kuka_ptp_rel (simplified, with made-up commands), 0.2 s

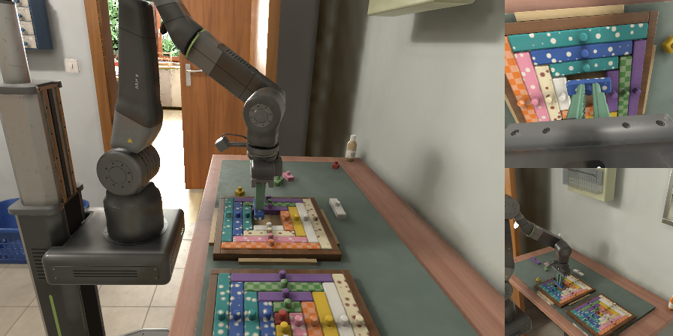R joints 11 16 107 9 58 -15, 383 -97 80, 0 13 -99, 0 99 13, 10. Torso joints 501. Base. Camera 326 -777 427, 5 93 -36, 100 -4 4

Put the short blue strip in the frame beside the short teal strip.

PTP_REL {A1 0.00, A2 0.30, A3 0.34, A4 0.06, A5 -0.63, A6 -0.11}
GRIP(7.4)
